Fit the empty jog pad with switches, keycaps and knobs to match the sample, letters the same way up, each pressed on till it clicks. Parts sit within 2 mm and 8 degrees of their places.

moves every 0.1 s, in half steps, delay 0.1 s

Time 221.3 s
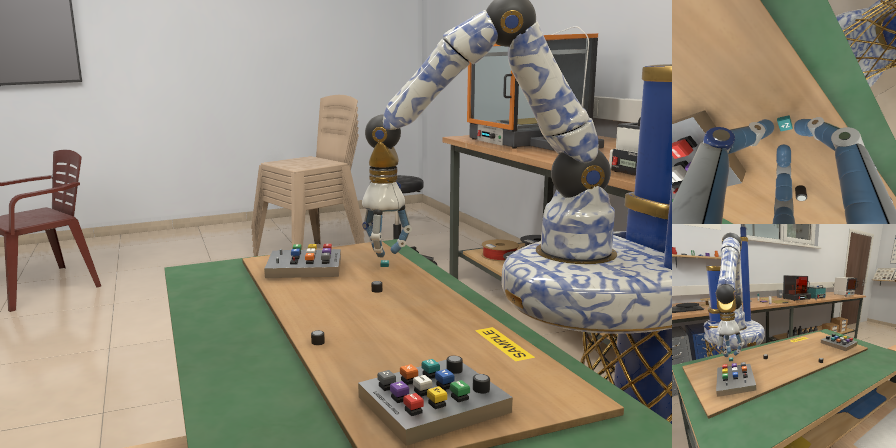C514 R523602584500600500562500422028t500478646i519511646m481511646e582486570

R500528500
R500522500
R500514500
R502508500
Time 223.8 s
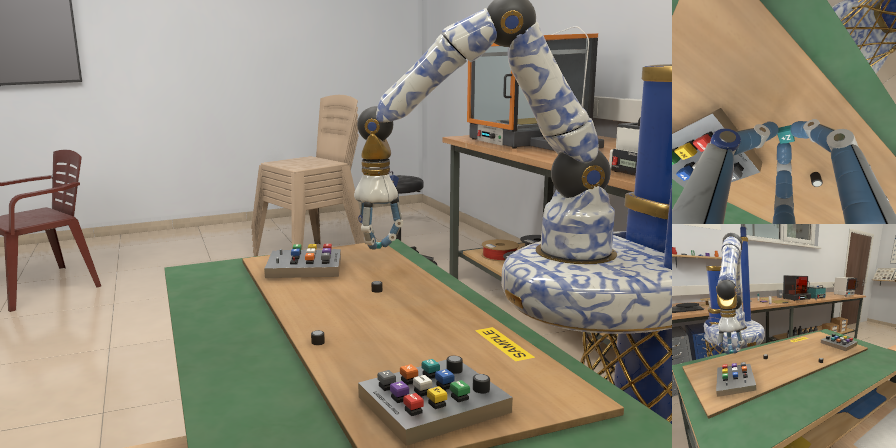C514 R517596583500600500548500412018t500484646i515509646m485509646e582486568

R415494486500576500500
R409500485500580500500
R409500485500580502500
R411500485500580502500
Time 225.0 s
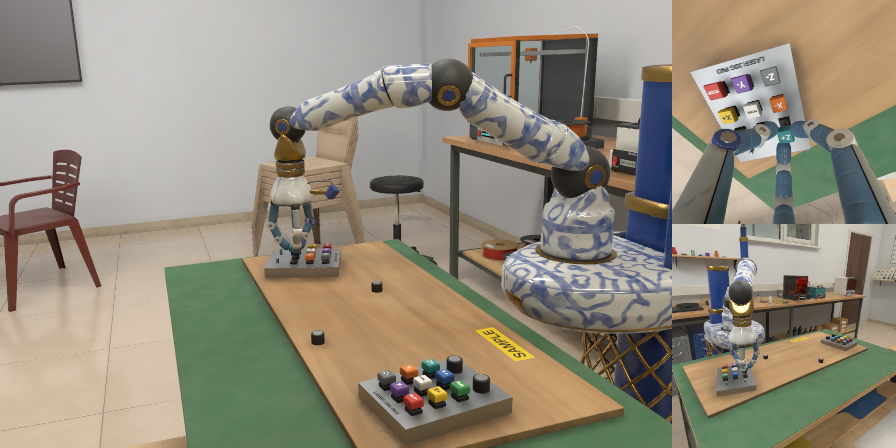C514 R474595575500600500426500432018t500484647i515508646m485508646e552514559

hold
hold
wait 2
R502506502502498498500
R502514502503498496500
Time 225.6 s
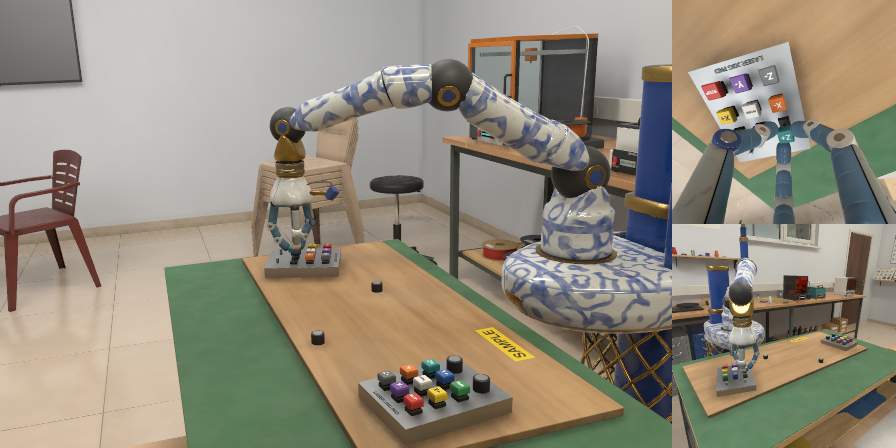C514 R474596575500600500426500432018t500484647i515508646m485508646e552514559

R500516500
R500514500
R500510500502500498500
R498510498505500497500
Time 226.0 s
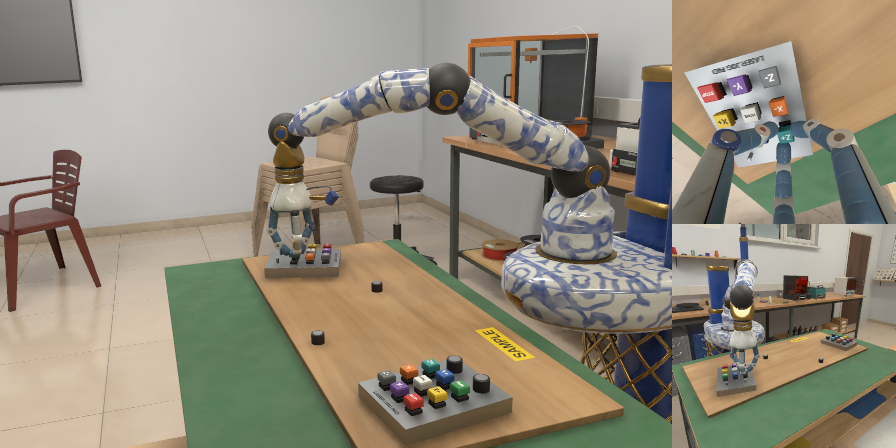C514 R474599576502600501427502432018t500484647i515508646m485508646e550516559

R498506498
hold
hold
hold
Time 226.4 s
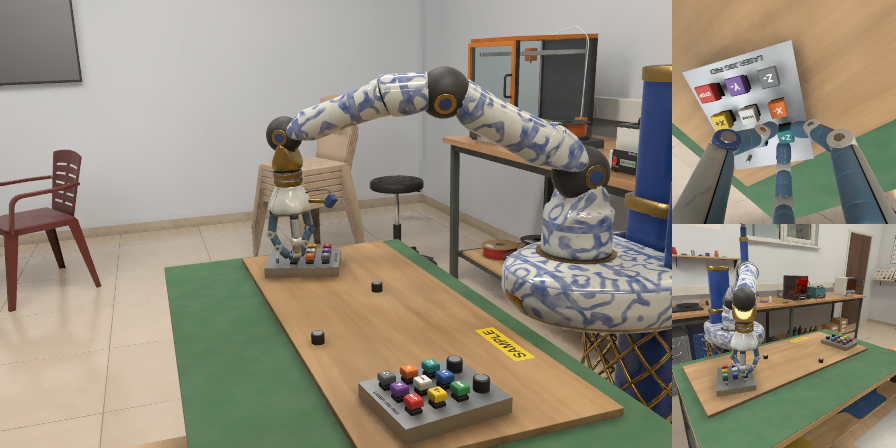C514 R474600575503600503427505432018t500484647i515508646m485508646e550518558

R500506500507500493500t500509495i491494495m510494495
R498512498512500486500t500510495i490493495m511493495
R498514498510500488500
R498516498
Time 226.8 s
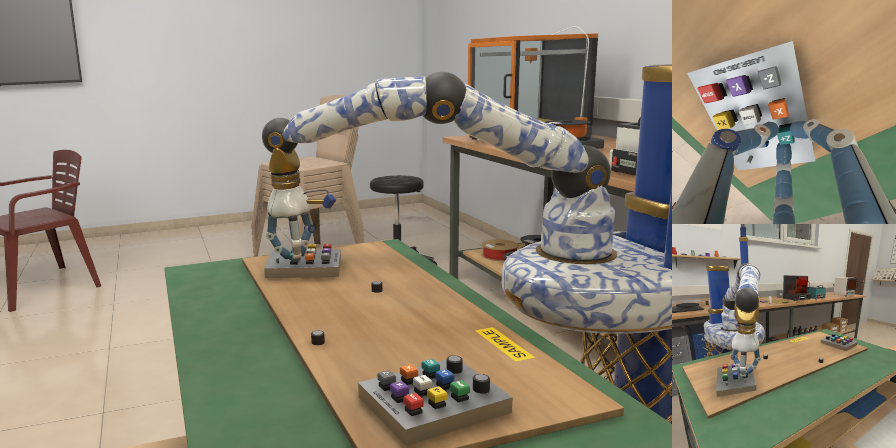C514 R474600575508599508427511432017t500484646i515508645m485508646e548521557

R500514500
Rm510494495
R502504500495500503500
R504496503490500509500
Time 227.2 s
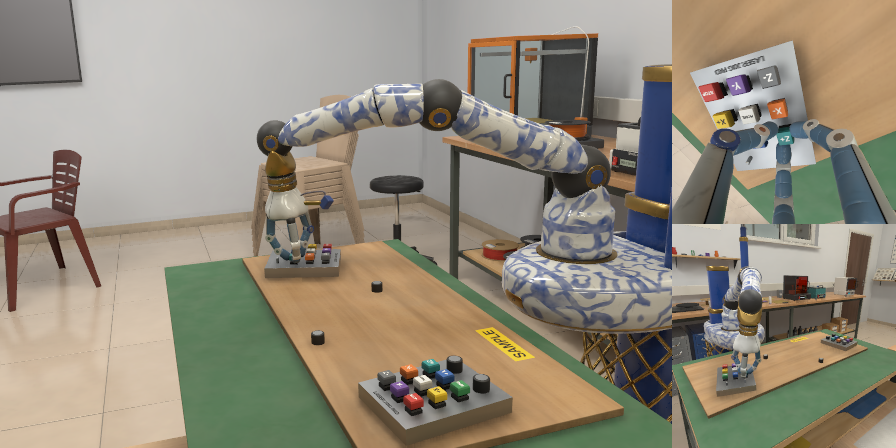C514 R474601575510599510428514432017t500483646i514508645m486508646e547523557

R504494503490500511500
R502492500493500507500
R502494500497500504500
hold
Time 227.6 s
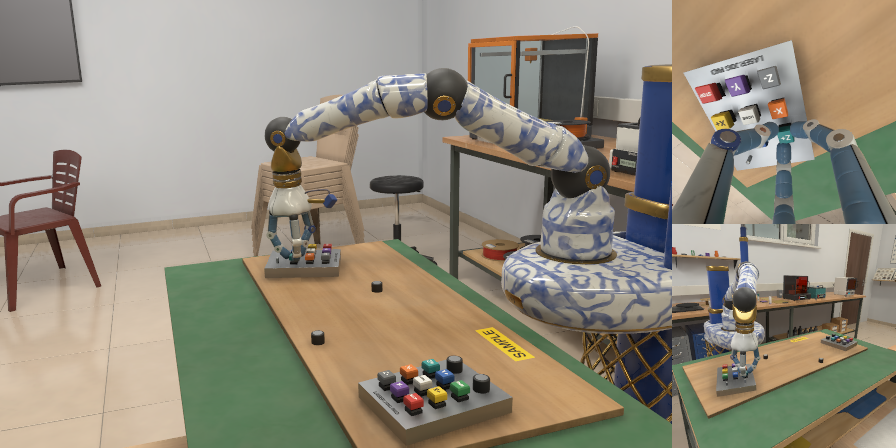C514 R474600575504600504427506432017t500484646i514508646m485508646e549518558

hold
Ri491492495m510492494
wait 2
Rt500505498i495496497m505496497
Rt500501500i500501500m500501500
Rt500499500i501501500m499501500
Rt500498500i502501500m499501500
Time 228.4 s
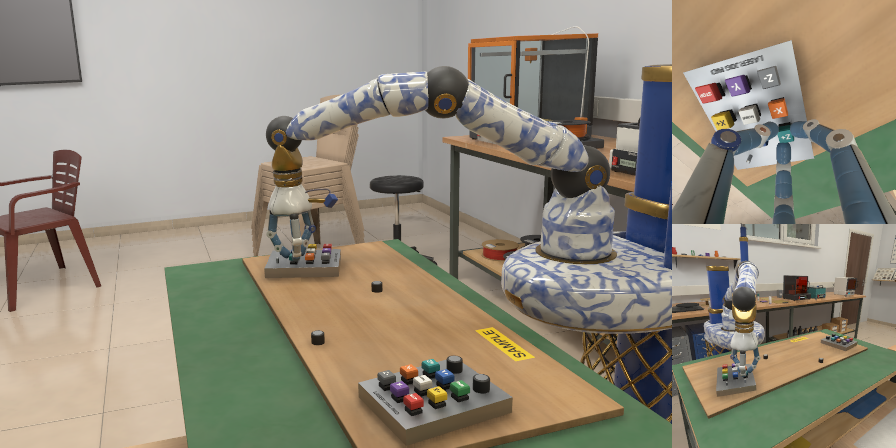C514 R474600575503600504427505432018t500484647i515509646m485509646e550517558

Rm498501500
Rt500498500
Rm499500500
Rt500498500
Ri501501500
hold
Rt500499500m500501500
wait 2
R500488500
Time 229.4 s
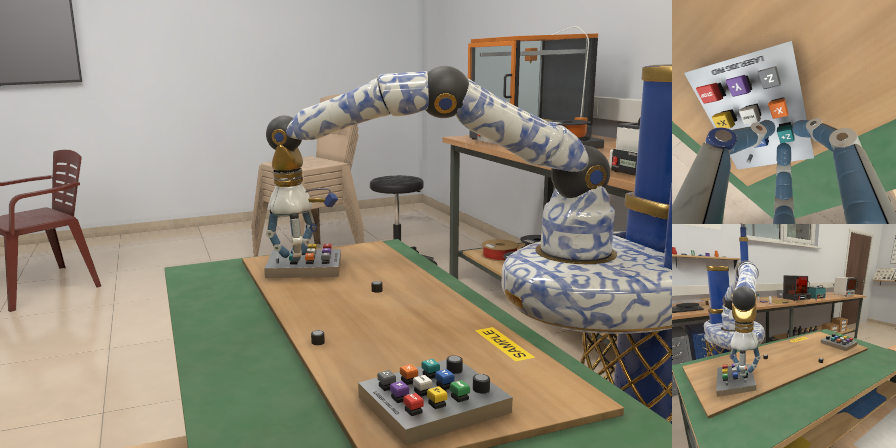C514 R474599575503600504427505432024t500480646i517510646m483510646e550517558

R502476498t500498500i502501500m498501500e505494493
R514476490
R530482477t500499500
R548490465498500502500
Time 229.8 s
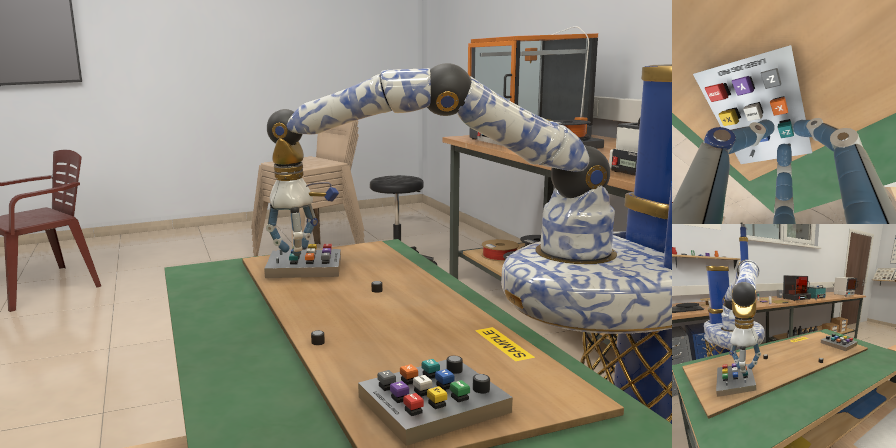C514 R475596575503600503427505432027t500478646i518511646m482511646e551515557

R565496452498502502500
R581498440498502502500
R592498434
R597498431498502500500
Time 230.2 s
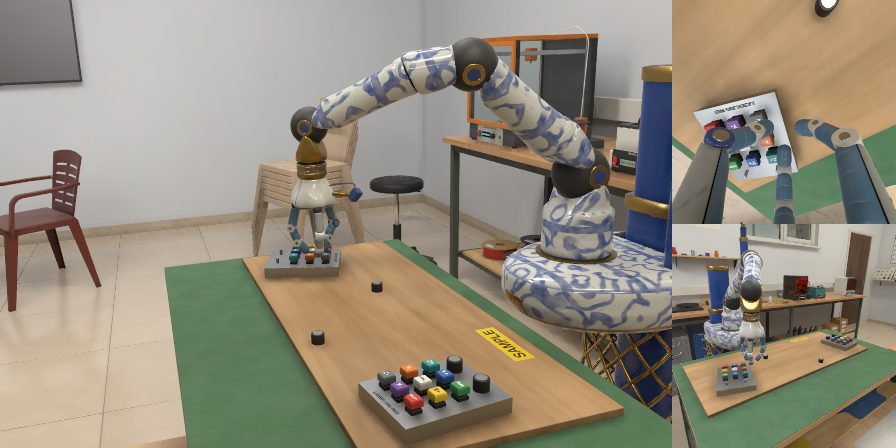C514 R489595565501600502426502432028t500478646i519511646m481511646e563503551

R595502431498502500500
R583514439498502500500
R567524450498500500500
R549526464498500500500e527490486
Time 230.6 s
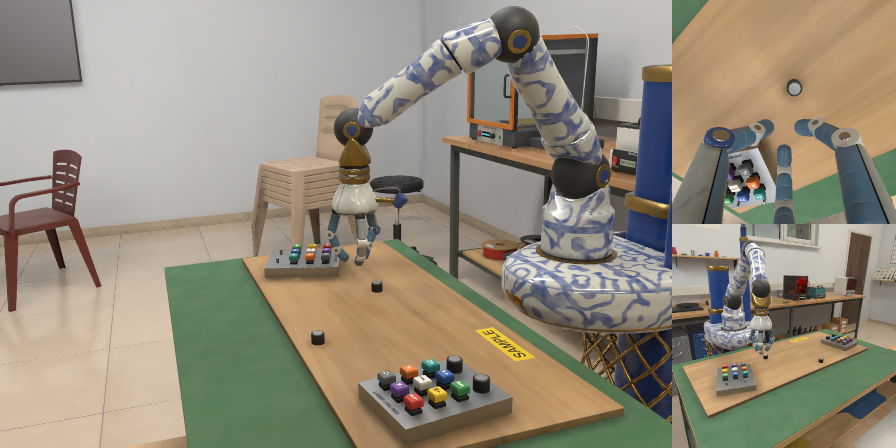C514 R509596551500600501426501433028t500478646i519511646m481511646e579492546

R533522475e514496486
R516512488
hold
R500500500
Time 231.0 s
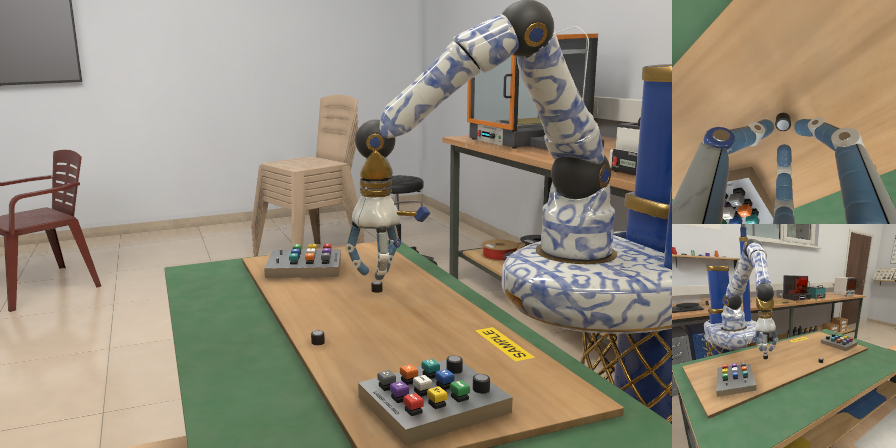C514 R516601546500600500426500433028t500478646i519511646m481511646e583490544

hold
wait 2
R500506500
R502514500
R502522500
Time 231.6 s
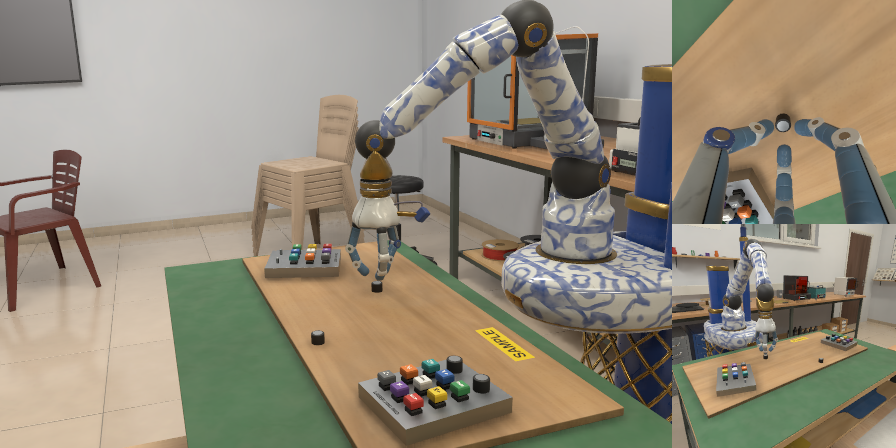C514 R516601546500600500426500433028t500478646i519511646m481511646e582491544

R502526502
R500522502
R500514500
R500506500
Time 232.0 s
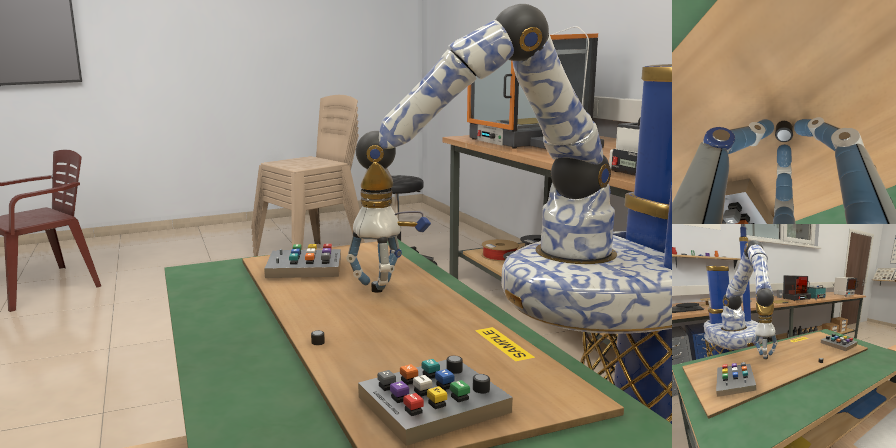C514 R517606546500600500426500433028t500478646i519511646m481511646e580492543

hold
R500500500
Rt500503500i498499500m502498500
Rt500505500i496498500m504497500
hold
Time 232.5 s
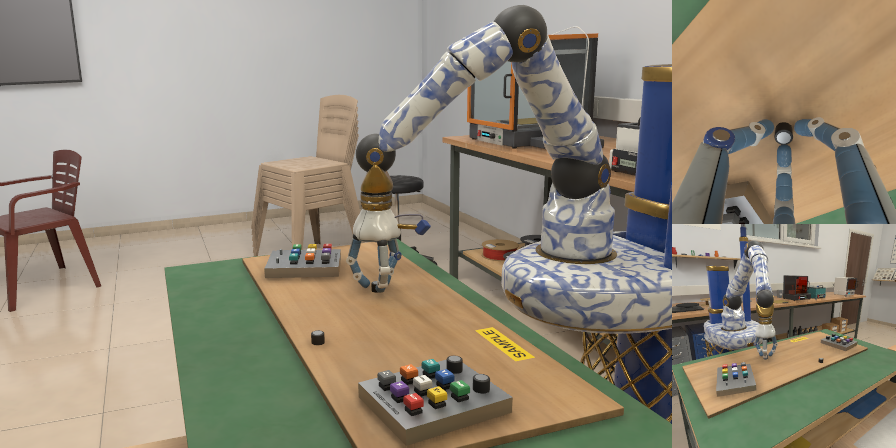C514 R517607546500600500426500433028t500479646i519511646m481511646e580493543

Rt500505500i496498500m504498500
Rt500505500i496497500m504498500
Rt500499500m501500500
Rt500504498i495497497m506496497
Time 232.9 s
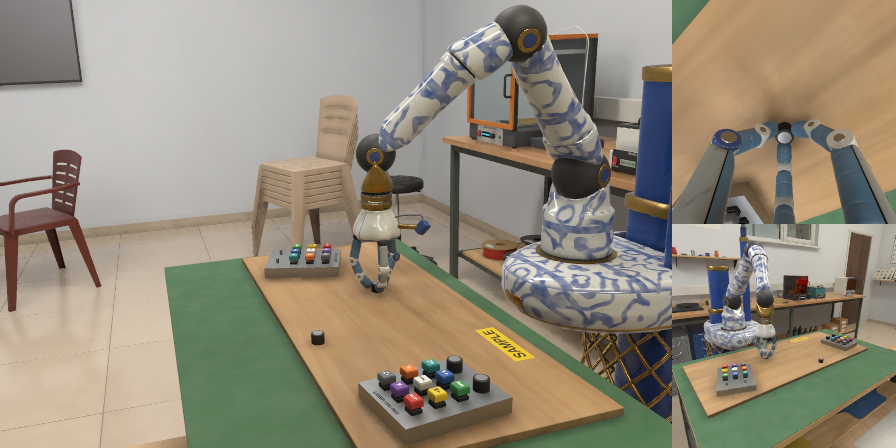C514 R517607546500600500426500433019t500484647i515509647m484509647e580493543

Rt500511494i486492492m515491491
Rt500518491i480489487m521487486
Rt500514493i485491491m517490490
hold
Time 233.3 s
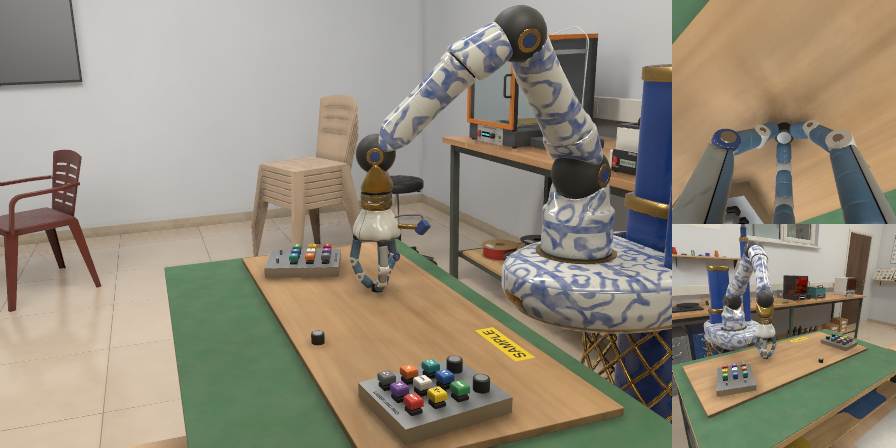C514 R517607546500600500426500433016t500484646i514508646m486508646e580493543

hold
R500486500
R498470502
R487454508
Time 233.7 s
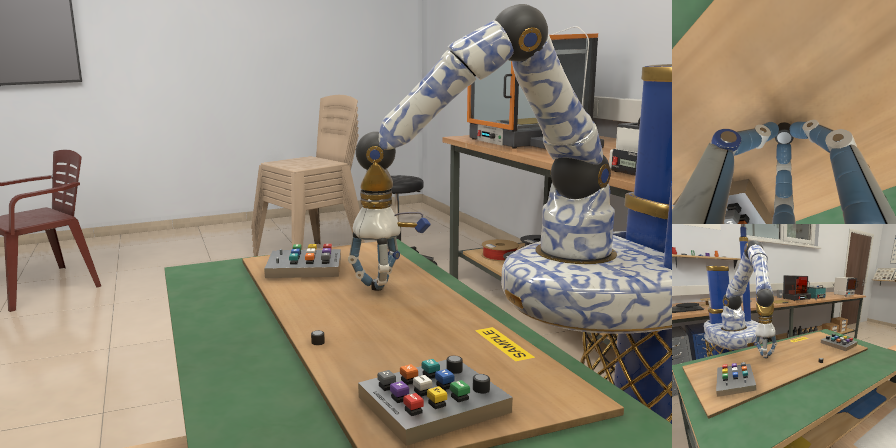C514 R517605546500600500426500433016t500484646i514508646m486508646e580492543

R473448518500502500500
R452450531
R434458542500504500500t500515492i483490489m518489489
R419476549i481489488m519488488
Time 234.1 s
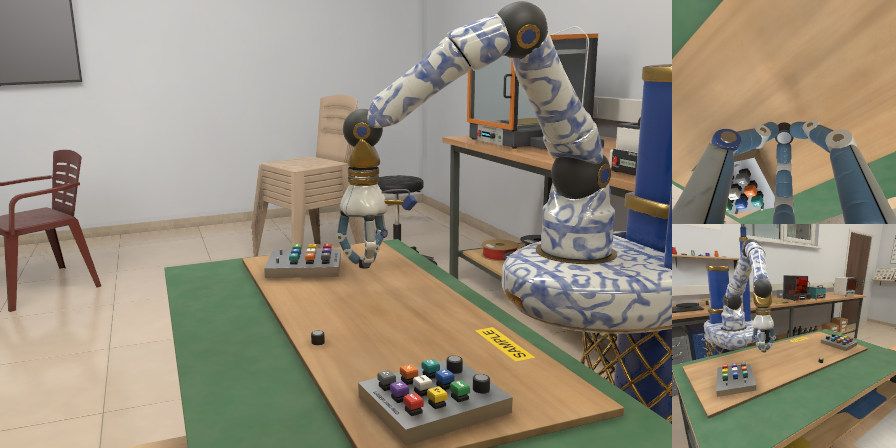C514 R509594550500600500425500434016t500484646i514508646m486508646e580491546

R410492556500504500500t500518490i479488486m521487486
R407500560500504500500i479487486m522487485
R405502559500504502500e426562520
R405500557500504502500
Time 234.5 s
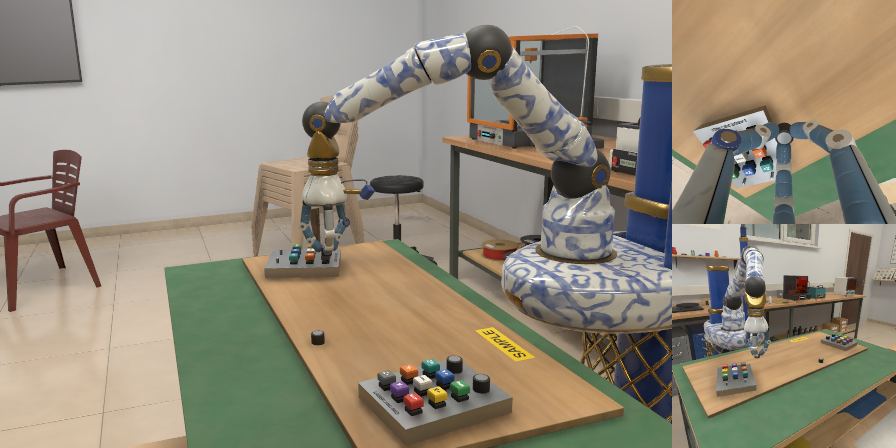C514 R490592562501600500423501436016t500485646i514508646m486508646e566500550

R408500556
R418502551500502502500
R432504541500504502500
R453508529
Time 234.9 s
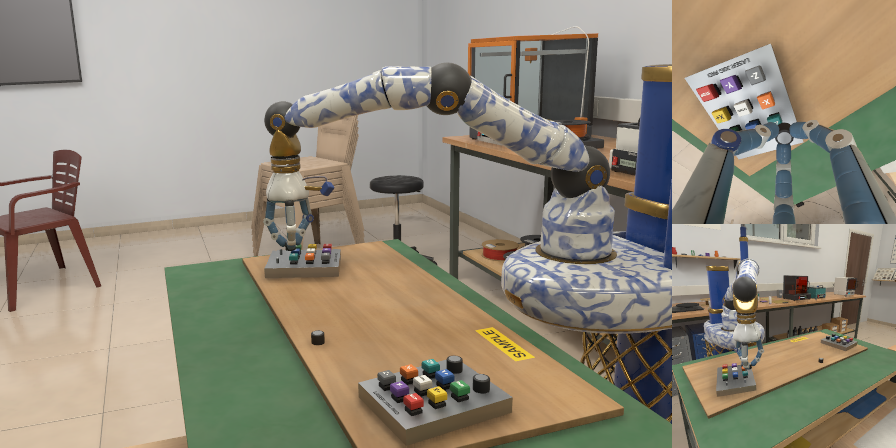C514 R471593573501600500421501438016t500485646i514508646m486508646e551516558

R468514519
R485512508
R493506503
R498502500
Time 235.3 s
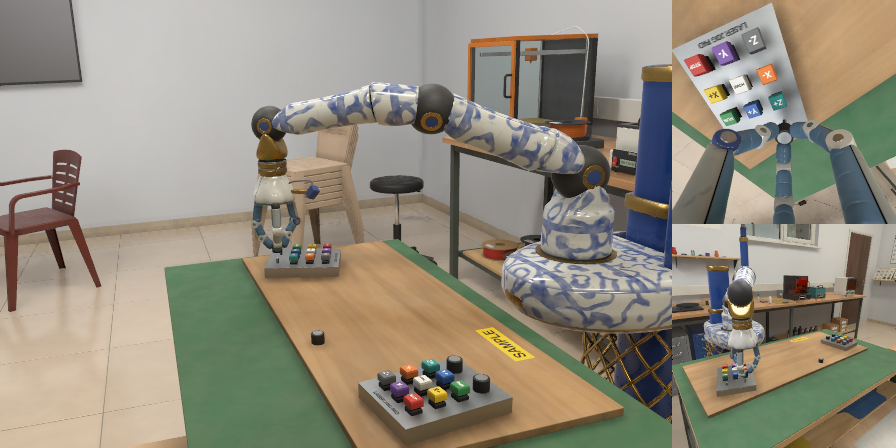C514 R465595577501600500421500439016t500485646i514508646m486508646e545525563

hold
hold
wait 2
R500508500
R500516500
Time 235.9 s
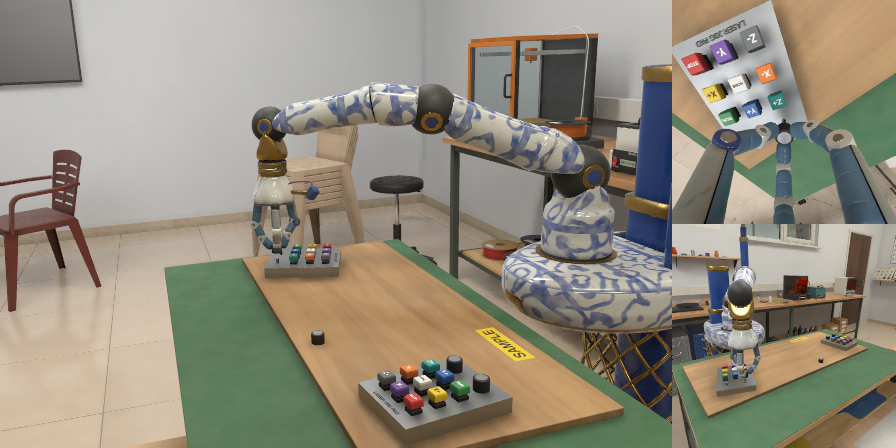C514 R465595577500600500421500439016t500485646i514508646m486508646e545526563

R500518500
R500514500
R500514500
R500518500
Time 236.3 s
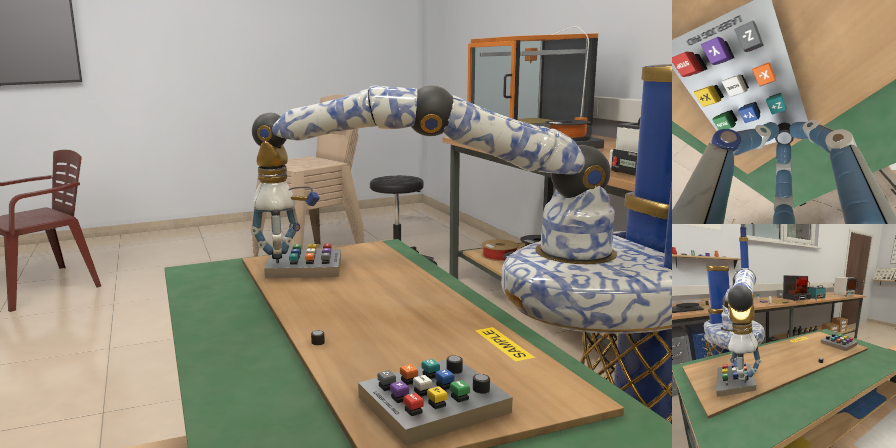C514 R465598577500600500421500439016t500485646i514508646m486508646e544526563

R500518500
R500518500
R500520500
R500524500
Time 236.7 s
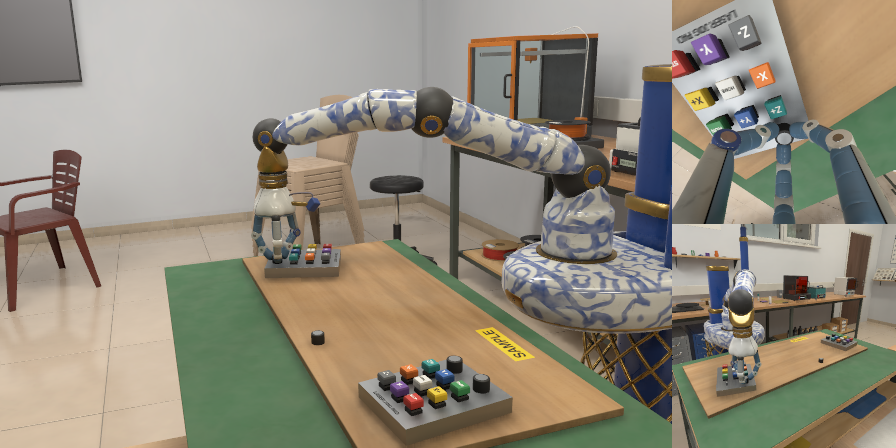C514 R465601577500600500421500439015t500485646i514508645m486508645e544527563

R500522500500500500500
hold
hold
R500506500
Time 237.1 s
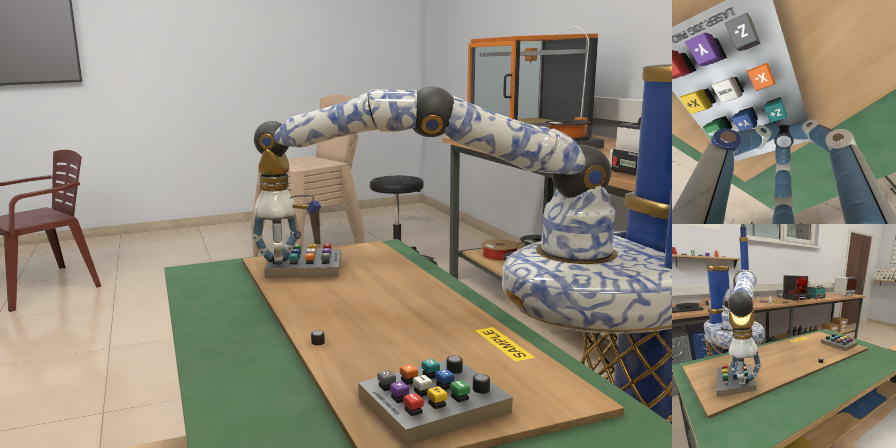C514 R465602577499600500421499439015t500485645i513507644m485507645e544527563

R500496500
R500494500
R500494500
R500494500t500513494i485491492m517492491
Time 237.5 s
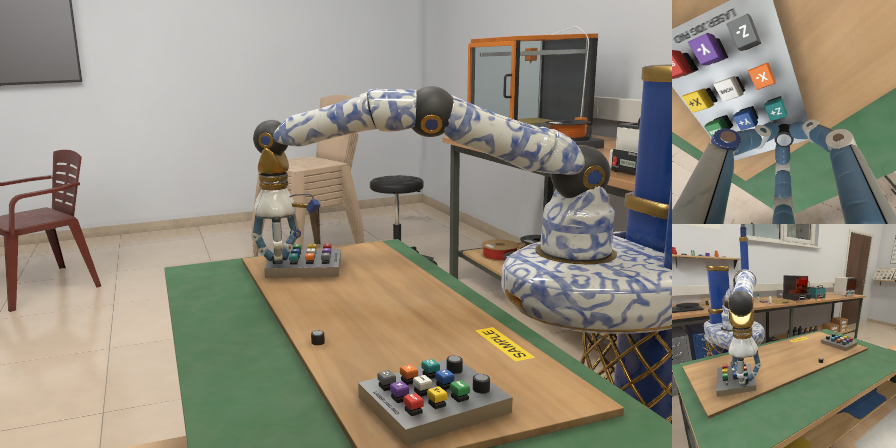C514 R465602577500600500421500439016t500485646i514508645m485507645e544527563

Ri484491490m518491490
Rt500515492i481489488m520490488
Rt500518490i479488486m523488486
Ri478487486m524488485
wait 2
Rt500510496i488493494m512494494
Rt500501500i499500500m500500501
Rt500499500i501500500m499500500
Rt500499499i501501499m499501499
